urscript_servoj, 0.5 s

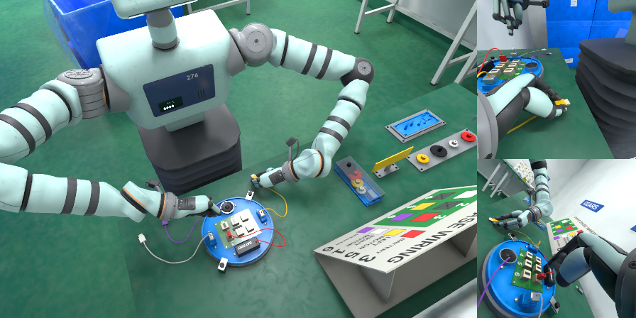R joints 111 66 -122 130 -43 -18 141, 417 -46 112, 14 38 -91, 32 86 41, 0, tips 18 36 68, 15 37 103, 5 36 62. L joints 58 68 -76 114 -67 58 131, 299 132 11, -67 -18 -72, -25 97 -1, 3, tips 14 -29 104, 13 -52 105, 6 -37 58. Torso joints 190. Base. Camera 774 -98 771, -59 22 -78, 42 91 -6
servoj([1.9300, 1.1460, -2.1256, 2.2650, -0.7444, -0.3180, 2.4590]) # right
rq_move(255) # right
set_thumb([0.018, 0.036, 0.068]) # right
set_index([0.015, 0.037, 0.103]) # right
set_middle([0.005, 0.036, 0.062]) # right
servoj([1.0078, 1.1901, -1.3272, 1.9815, -1.1627, 1.0057, 2.2803]) # left
rq_move(247) # left
set_thumb([0.014, -0.029, 0.104]) # left
set_index([0.013, -0.052, 0.105]) # left
set_middle([0.006, -0.037, 0.058]) # left
set_torso([0.190])
set_base([0.000, 0.000, 0.0000])

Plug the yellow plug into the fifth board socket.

servoj([1.9311, 1.1467, -2.1265, 2.2664, -0.7436, -0.3189, 2.4585]) # right
set_thumb([0.019, 0.038, 0.068]) # right
set_index([0.015, 0.038, 0.103]) # right
set_middle([0.006, 0.036, 0.062]) # right
servoj([1.0307, 1.2093, -1.3126, 2.0122, -1.1607, 1.0179, 2.2868]) # left
rq_move(255) # left
set_thumb([0.014, -0.040, 0.101]) # left
set_index([0.015, -0.041, 0.102]) # left
set_middle([0.006, -0.037, 0.054]) # left
set_base([0.000, 0.000, -0.0004])
